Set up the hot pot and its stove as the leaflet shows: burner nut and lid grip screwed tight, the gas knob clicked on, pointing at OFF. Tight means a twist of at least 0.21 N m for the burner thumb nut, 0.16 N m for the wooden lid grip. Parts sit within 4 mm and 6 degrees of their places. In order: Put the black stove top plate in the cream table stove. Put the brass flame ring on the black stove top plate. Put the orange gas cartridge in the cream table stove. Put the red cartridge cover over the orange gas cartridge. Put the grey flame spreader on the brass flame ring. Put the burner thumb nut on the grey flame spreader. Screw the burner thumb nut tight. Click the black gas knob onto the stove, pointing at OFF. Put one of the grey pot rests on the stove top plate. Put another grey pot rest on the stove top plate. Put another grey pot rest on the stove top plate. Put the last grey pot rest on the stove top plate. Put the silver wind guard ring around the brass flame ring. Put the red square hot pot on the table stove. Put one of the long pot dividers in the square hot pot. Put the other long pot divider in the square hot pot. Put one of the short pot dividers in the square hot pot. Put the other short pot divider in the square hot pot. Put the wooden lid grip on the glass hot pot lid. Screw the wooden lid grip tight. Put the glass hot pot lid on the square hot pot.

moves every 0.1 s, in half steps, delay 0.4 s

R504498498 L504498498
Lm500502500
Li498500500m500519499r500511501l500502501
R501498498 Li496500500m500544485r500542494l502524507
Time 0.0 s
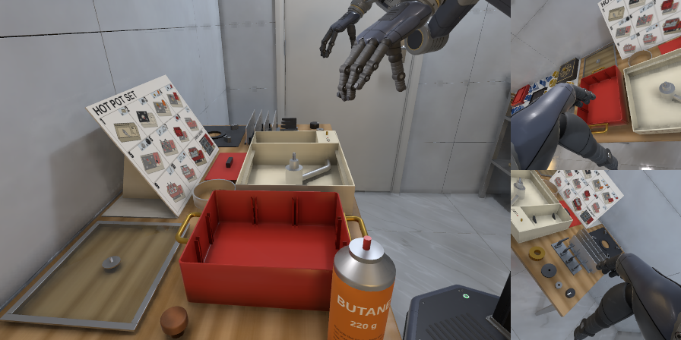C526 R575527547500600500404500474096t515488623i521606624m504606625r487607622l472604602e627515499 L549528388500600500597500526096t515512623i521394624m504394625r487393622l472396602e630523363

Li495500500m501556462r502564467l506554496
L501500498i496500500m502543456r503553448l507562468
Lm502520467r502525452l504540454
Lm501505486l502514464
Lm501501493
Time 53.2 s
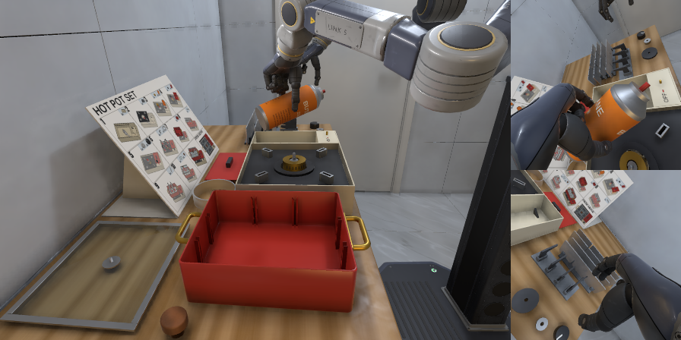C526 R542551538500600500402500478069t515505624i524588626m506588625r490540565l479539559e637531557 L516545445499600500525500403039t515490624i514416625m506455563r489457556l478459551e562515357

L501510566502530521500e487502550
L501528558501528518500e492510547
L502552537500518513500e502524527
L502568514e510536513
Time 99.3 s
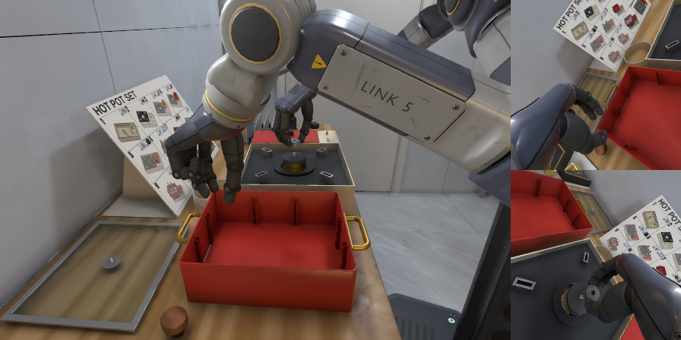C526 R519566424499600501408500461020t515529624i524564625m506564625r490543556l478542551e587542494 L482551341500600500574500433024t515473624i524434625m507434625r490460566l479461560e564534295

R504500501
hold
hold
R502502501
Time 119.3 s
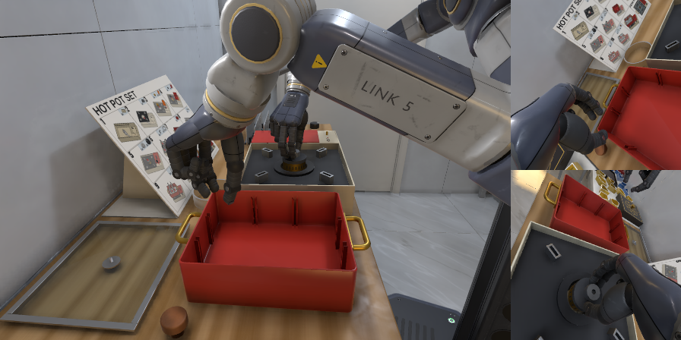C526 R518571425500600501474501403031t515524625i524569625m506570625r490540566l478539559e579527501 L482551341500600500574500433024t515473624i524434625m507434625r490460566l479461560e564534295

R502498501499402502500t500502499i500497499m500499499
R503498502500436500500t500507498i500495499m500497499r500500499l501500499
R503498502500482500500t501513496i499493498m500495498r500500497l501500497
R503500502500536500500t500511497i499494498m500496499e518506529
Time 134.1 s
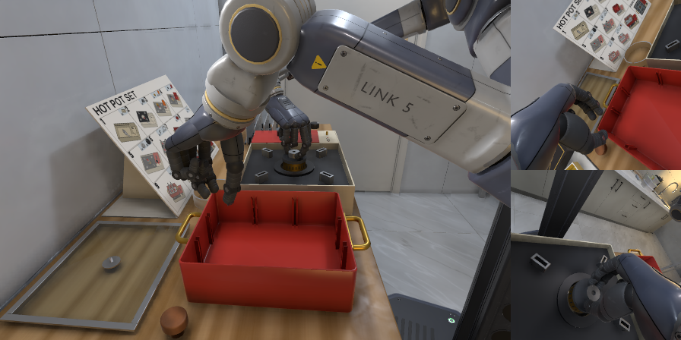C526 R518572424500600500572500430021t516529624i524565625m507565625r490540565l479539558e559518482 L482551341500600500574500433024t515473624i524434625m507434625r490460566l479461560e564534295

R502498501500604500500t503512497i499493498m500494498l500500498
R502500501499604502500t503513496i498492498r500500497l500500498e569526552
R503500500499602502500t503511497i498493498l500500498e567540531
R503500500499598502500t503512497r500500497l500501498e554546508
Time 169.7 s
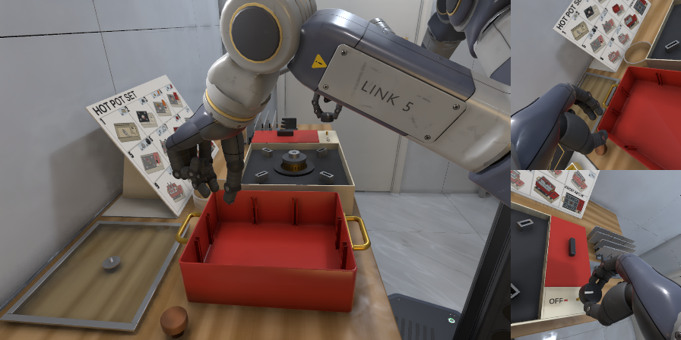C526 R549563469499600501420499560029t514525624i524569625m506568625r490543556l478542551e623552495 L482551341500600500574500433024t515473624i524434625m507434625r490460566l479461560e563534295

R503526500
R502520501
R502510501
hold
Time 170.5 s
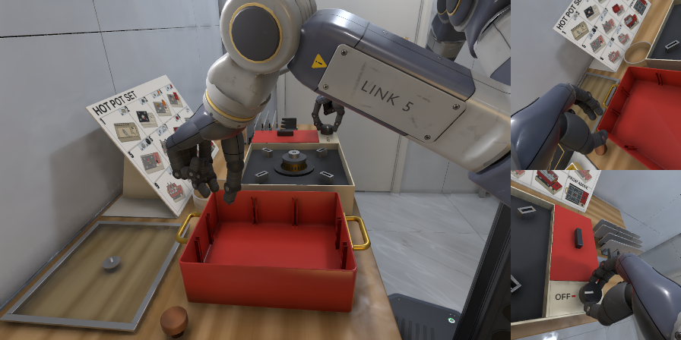C526 R549572469499600501420499560029t514525624i524569625m506568625r490543556l478542551e630552495 L482551341500600500574500433024t515473624i524434625m507434625r490460566l479461560e563534295

hold
Rt505535487
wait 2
R503506502
R503510502
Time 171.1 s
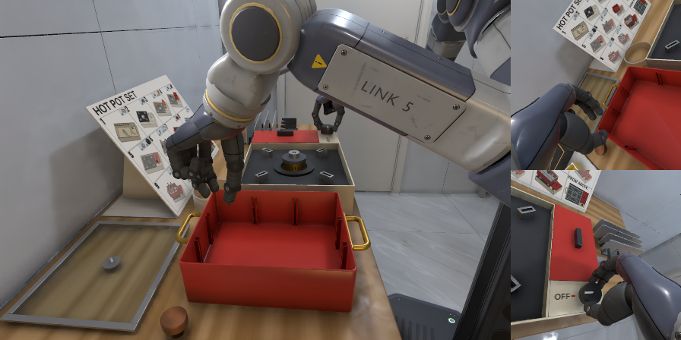C526 R549572470499600501420499560029t515525624i524569625m506568625r490543556l478542551e630552495 L482551341500600500574500433024t515473624i524434625m507434625r490460566l479461560e563534295

R502510501
R502510501
hold
hold
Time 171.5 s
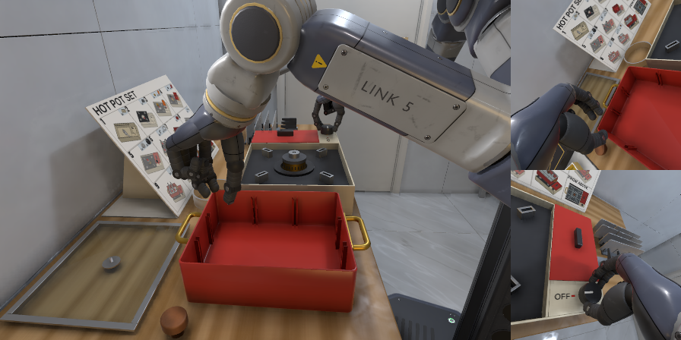C526 R549572470499600501420499560029t516524624i524569625m506568625r490543556l478542551e631552495 L482551341500600500574500433024t515473624i524434625m507434625r490460566l479461560e563534295

hold
R502500501
hold
hold
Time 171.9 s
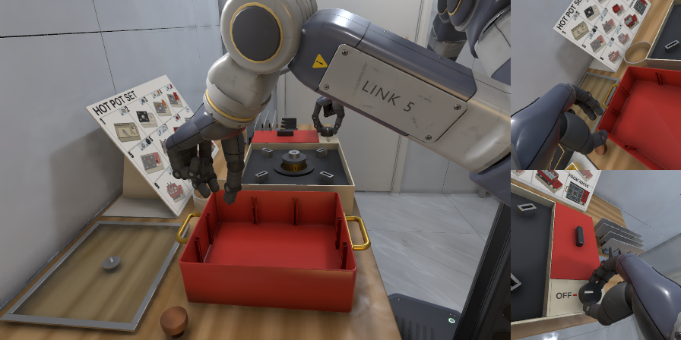C526 R549573470499600501420499560029t516524624i524569625m506568625r490543556l478542551e631552495 L482551341500600500574500433024t515473624i524434625m507434625r490460566l479461560e563534295

hold
R502500501
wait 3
Rt502525492i498487496m500489496
Rt500508498i499496499m500497499
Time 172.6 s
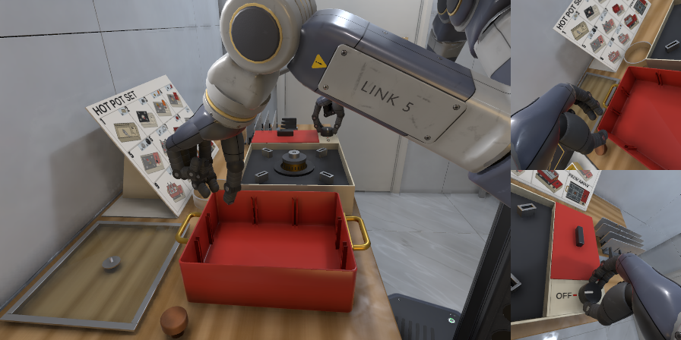C526 R549573470499600501420499560034t515521625i524571625m506569625r490543556l478542551e631552495 L482551341500600500574500433024t515473624i524434625m507434625r490460566l479461560e563534295

Rt500499500i500501500m500501500
Rt500498500i500502500m500502500
Rt500497500i500503500m500503500
Rt500496500i500504500m500504500
Rt500492500i500508500m500508500r500498504l500498504
Rt500495500i500505500m500506500r500499504l500499503
Rt500498500r500498507l501498506
hold
R503494500r500499505l501499504
R504478501r500500502l500500502
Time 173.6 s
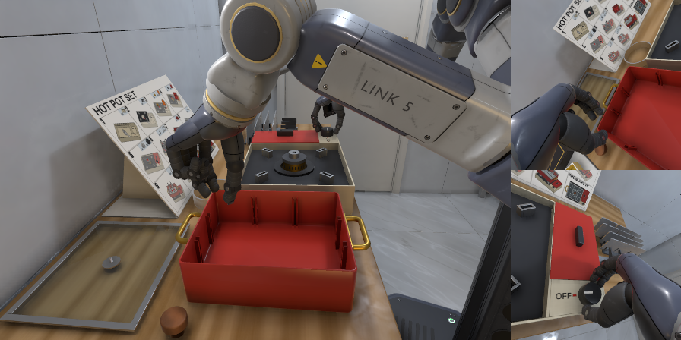C526 R549573470499600501420499560045t515516625i524576625m506575625r490542558l478540553e631552495 L482551341500600500574500433024t515473624i524434625m507434625r490460566l479461560e563534295

R502464504500498500500t500506500i500495500m500495500r500500502l500500502
R496458509500488500500t500513500i500488500m500488500
R492458514500476500500i500488500
R491476516500468500500t500512500i500488500m500489500
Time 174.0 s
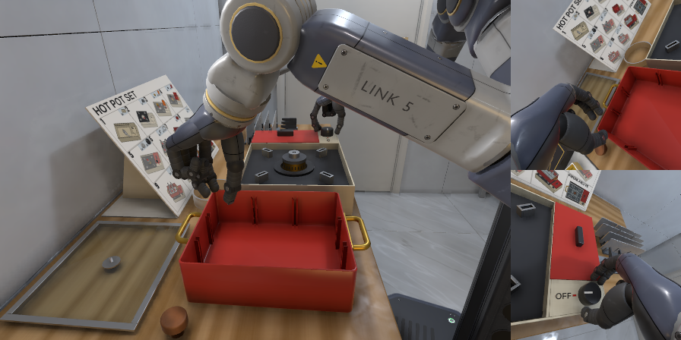C526 R549572470499600501420499560047t515516625i524578625m506577625r490540564l479539558e630552495 L482551341500600500574500433024t515473624i524434625m507434625r490460566l479461560e563534295

R490492517499466502500t500504499i499497499m500498499
R490500520500466500500t501515495i499492497m500492497r500500498l500500498
R490502520500466500500t500502499i499498499m500498499r500500501l500500499
R488502519499464502500t501513496i499492498m500493498r500500499l500500498
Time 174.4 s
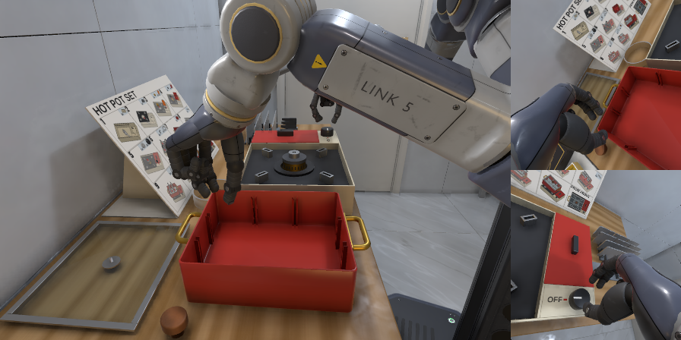C526 R547564472499600501411499546022t515528625i524565626m506565625r490540566l479539560e629550498 L482551341500600500574500433024t515473624i524434625m507434625r490460566l479461560e563534295

R488502519499464502500t502519492i498489497m500490496r500500497l501500498e522470524
R488502519500466500500t500498501i500502501m500501501r500500501l500500501e515468526
R488502519500466500500t500504499i500499500m500498500r500500499l501500500
R488502519499466502500t499487505i501506502m500507504r500500502l500500502
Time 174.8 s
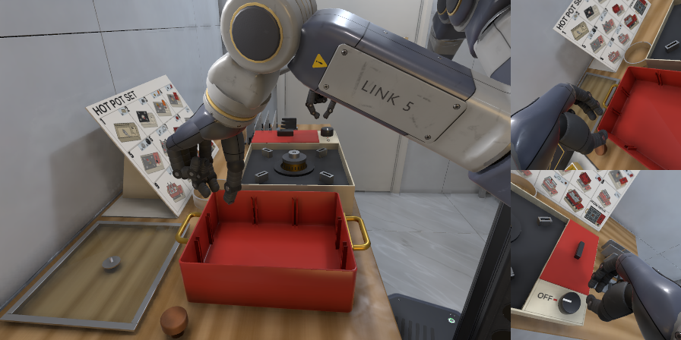C526 R544564476499600500402499521008t516537622i523560624m506560624r490540566l479539558e635544503 L482551341500600500574500433024t515473624i524434625m507434625r490460566l479461560e563534295

R488502519499466502500r500500501
R488502519502466501500i501504502
R488502519502466501500
R488502519500466500500
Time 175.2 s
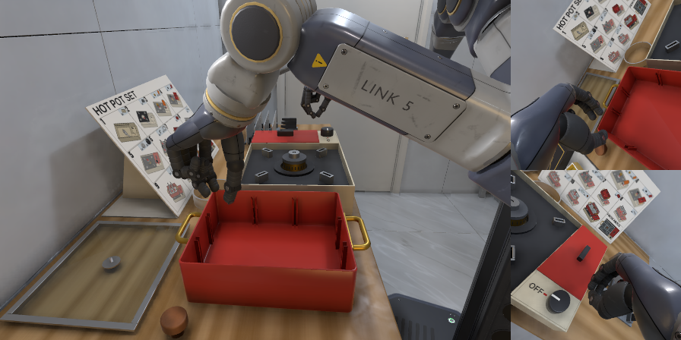C526 R541565480500600500400500497000t516543621i523557624m506557623r490540565l479539558e637538508 L482551342500600500574500433024t515473624i524434625m507434625r490460566l479461560e563534295

R490502517500464500500
R490500520500464500500
R488502519500466500500e477480518
R488502519499466502500
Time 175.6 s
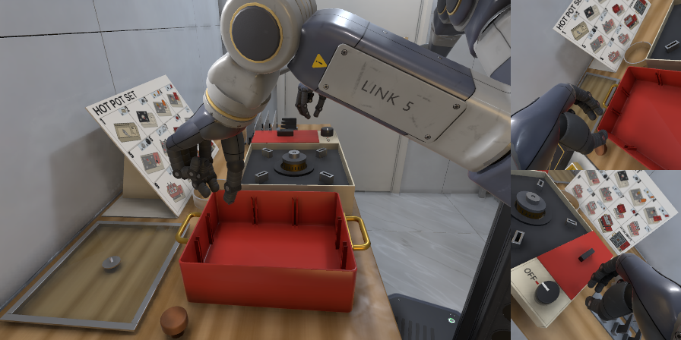C526 R538565485499600500405500468013t515533624i524561626m506561625r490540566l479539559e635533512 L482551342500600500574500433024t515473624i524434625m507434625r490460566l479461560e563534295

R490502517499464502500
R490502517500464500500
R488502519500466500500
R488500519502466501500
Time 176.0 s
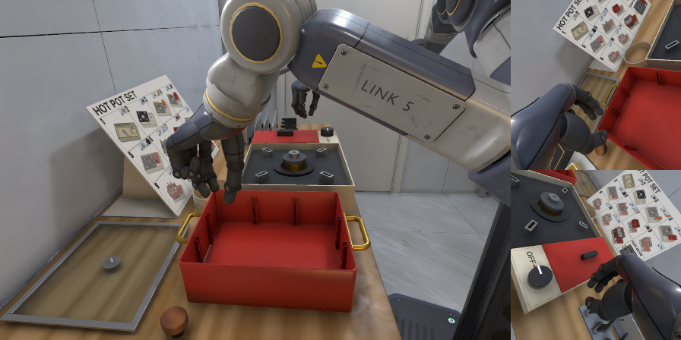C526 R535566489499600500417499444014t515533624i524561626m506561625r490540566l479539559e630529516 L482551342500600500574500433024t515473624i524434625m507434625r490460566l479461560e563534295

R488502519502464501500
R488502519500466500500
R488502519500466500500e454478508
R487500518500464500500e452474507
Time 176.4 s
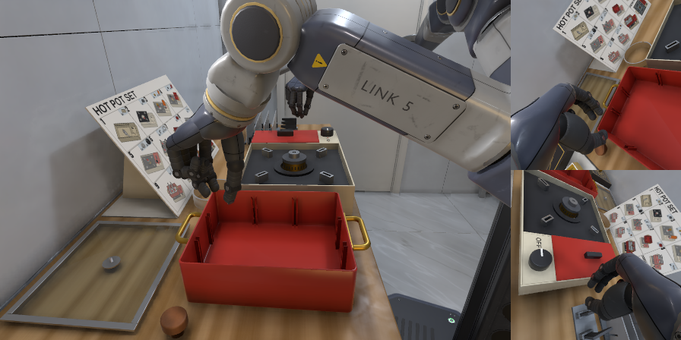C526 R532566493499600499436499423014t515533624i524561626m506561625r490540566l479539559e622527517 L482551342500600500574500433024t515473624i524434625m507434625r490460566l479461560e563534295

R490500517500464500500
R490502517502466501500
R490506517502468501500
R489520514500472500500
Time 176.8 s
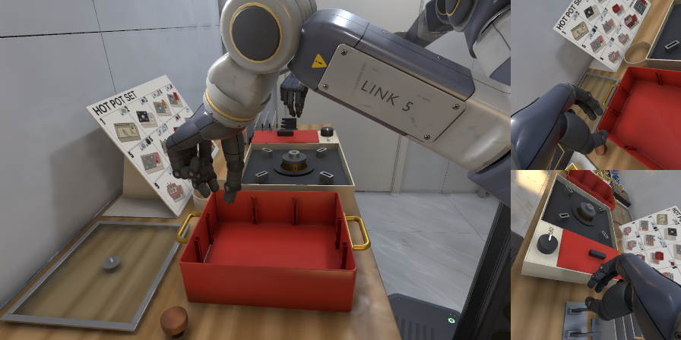C526 R529567498499600499459499409014t515533624i524561626m506561625r490540566l479539559e612522519 L482551342500600500574500433024t515473624i524434625m507434625r490460566l479461560e563534295

R493534512501476498500
R498536506
R502528501
R503514500
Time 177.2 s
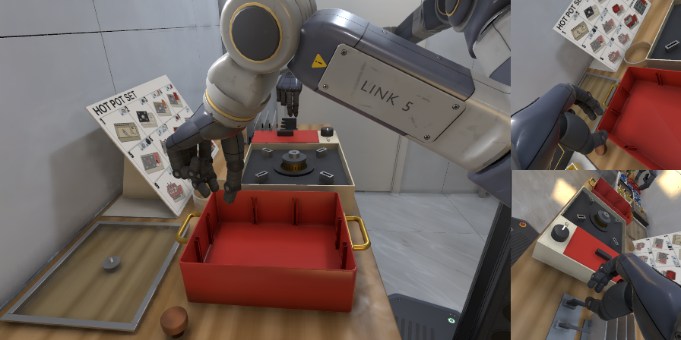C526 R526568501499600499480499402014t515533624i524561626m506561625r490540566l479539559e602520518 L482551342500600500574500433024t515473624i524434625m507434625r490460566l479461560e564534295

R503504500
hold
hold
R502510497
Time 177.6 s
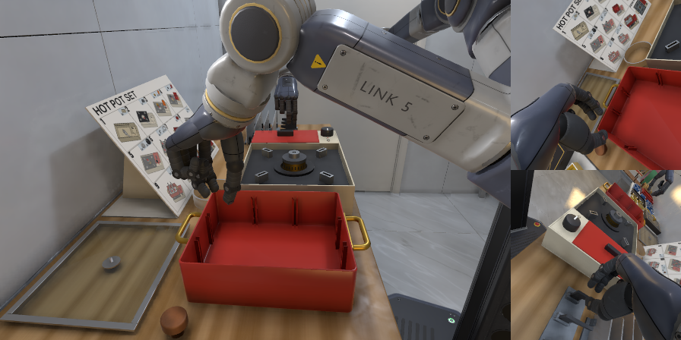C526 R525575502500600499488499401014t515533624i524561626m506561625r490540566l479539559e599521516 L482551342500600500574500433024t515473624i524434625m507434625r490460566l479461560e564534295

R502524494502498501500e497504498
R501530496
R501530498
R501526498
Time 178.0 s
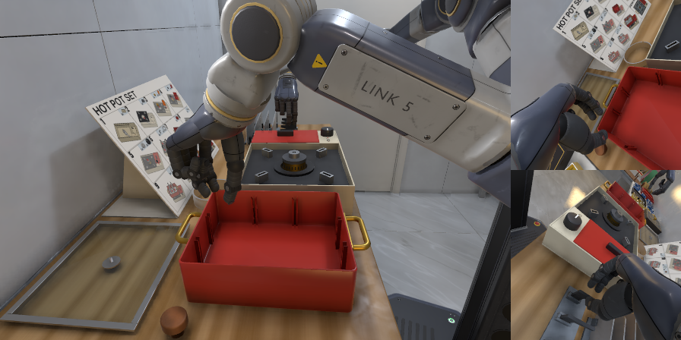C526 R525576502500600499488499401014t515533624i524561626m506561625r490540566l479539559e599522516 L482551342500600500574500433024t515473624i524434625m507434625r490460566l479461560e564534295

R503518500
hold
R503500500
Rt500504500i500495500m500496500
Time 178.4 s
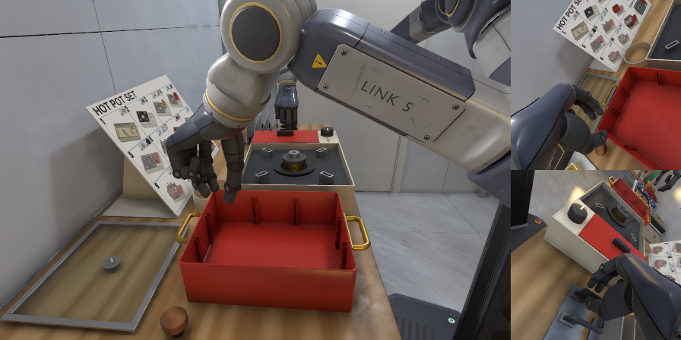C526 R525583501500600500489500401014t515533624i524561626m506561625r490540566l479539559e599524515 L482551342500600500574500433024t515473624i524434625m507434625r490460566l479461560e564534295

Rt500505500i500494500m500495500
Ri500494500m500495500
Rt500504500i500494500m500495500
Rt500504500i500494500m500495500
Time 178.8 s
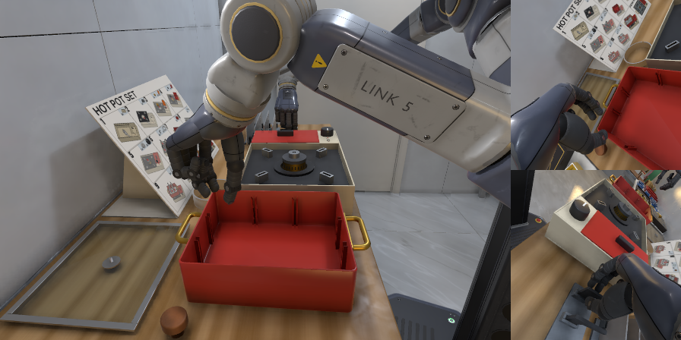C526 R525584501500600500489500401010t515534624i524559626m506560626r490540566l479539559e599524514 L482551342500600500574500433024t515473624i524434625m507434625r490460566l479461560e564534295

Rt500499500i500499499m500495500
Rt500506498i499496498m500498498
Rt501514495i498494497m500496497r500500497l500501498
Rt502520493i498491497m500495496l501500497
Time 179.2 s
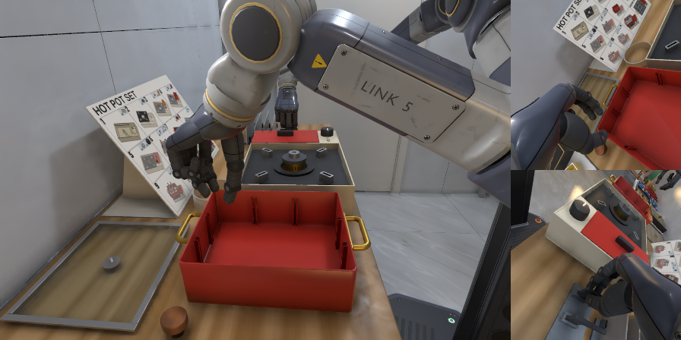C526 R525584501500600500489500401002t515537625i524554627m506554626r490540566l479539559e599524514 L482551341500600500574500433024t515473624i524434625m507434625r490460566l479461560e564534295

Rt502518493m499493496r500500497
Ri498490496m499492496r500500497l501501498
Ri497490496r500500497l501500498
Rl500500498
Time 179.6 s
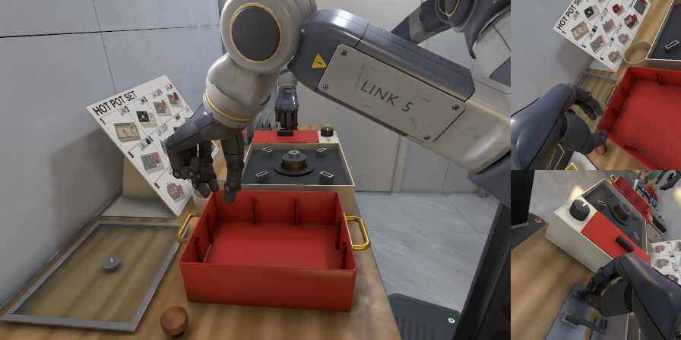C526 R525584501500600500489500401000t515539624i524554626m507554625r490540563l479539557e599524514 L482551342500600500574500433024t515473624i524434625m507434625r490460566l479461560e564534295

R502496501r500500497l500500498
R503476500
R503450500r500501497l500501498
R503424500e504468515
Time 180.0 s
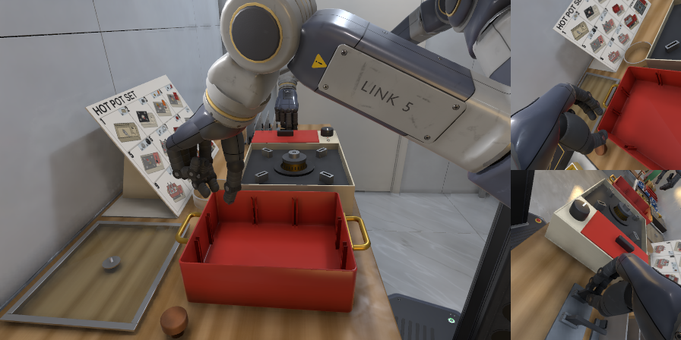C526 R525584501500600500489500401000t515539624i524553626m506554625r490540561l479540555e599524514 L482551341500600500574500433024t515473624i524434625m507434625r490460566l479461560e564534295

R502408491500502500500e502460517
R503410470502508497500r499501499l500501498e506466515
R504422441505512496500e509476512
R504450415509518494500e505488506
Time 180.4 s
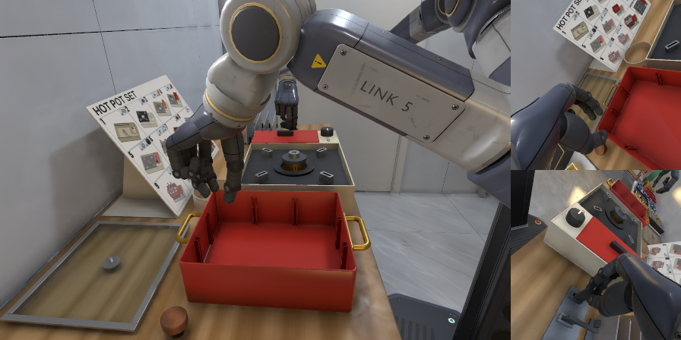C526 R525571501499600500489500401000t515539624i524553626m506554625r491541558l479541552e600520516 L482551342500600500574500433024t515473624i524434625m507434625r490460566l479461560e564534295

R504478398510522493500r500501499e497496500
R505492391510524493500e488500496
R505496391510524493500e475494494
R505498391509524492500
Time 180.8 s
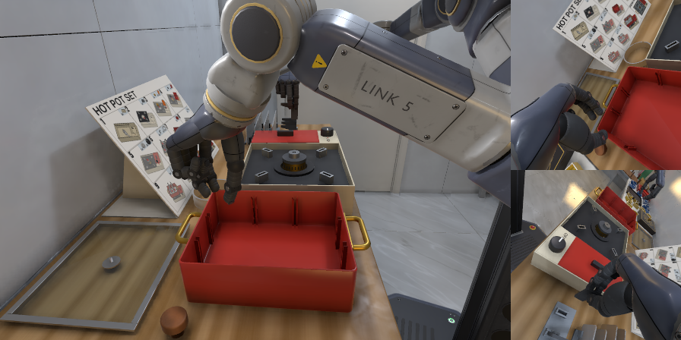C526 R526558489502600505480505402000t515539624i524553626m506554625r490541557l478541551e601515519 L482551342500600500574500433024t515473624i524434625m507434625r490460566l479461560e564534295

R505496391509524492500
R505496391509524492500
R503496392509524492500e432478471
R505496394508526489500e425472463
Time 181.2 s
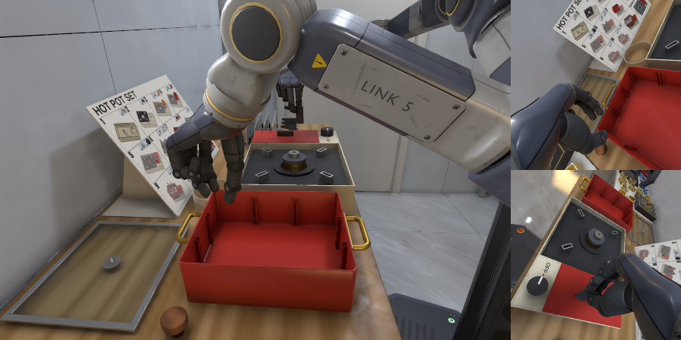C526 R527557462511599513461516409000t515539624i524553626m506554625r490542556l478541551e596514518 L482551342500600500574500433024t515473624i524434625m507434625r490460566l479461560e564534295

R505496394508526489500e420480450
R503496392507524490500e420482440
R505498394506524489500e423480432
R505498394506524489500e430484427
